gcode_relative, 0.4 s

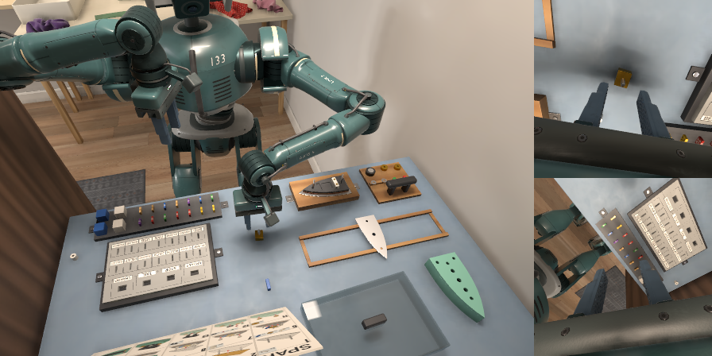R 360 -41 317, 0 1 -100, 97 -25 0, 44. L 441 135 60, -1 -1 -100, 7 -100 1, 40. Base. Camera 896 115 743, -66 6 -74, 10 100 0

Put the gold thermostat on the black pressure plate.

T2 G91 G1 X2.2 Y0.8 Z-33.5 A0.1 B0.0 C-4.0 S39.6
